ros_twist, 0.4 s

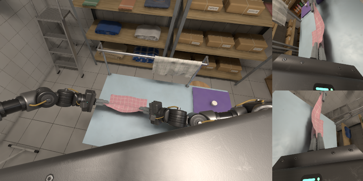R 358 -97 146, 55 63 -55, 72 -4 69, 2. L 438 94 148, -6 -84 -54, -54 48 -69, 2. Base. Head -12 60. Camera 115 -14 796, 49 -10 -87, -21 -98 0

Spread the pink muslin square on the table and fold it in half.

right_twist: {linear: {x: -0.062, y: 0.025, z: -0.062}, angular: {x: -0.05, y: 0.23, z: 0.00}}
right_gripper: {position: 0.002}
left_twist: {linear: {x: -0.061, y: 0.025, z: -0.065}, angular: {x: 0.19, y: 0.13, z: 0.01}}
left_gripper: {position: 0.001}
cmd_vel: {linear: {x: 0.000, y: 0.000}, angular: {z: 0.000}}
head: {pan: 0.00, tilt: 0.00}
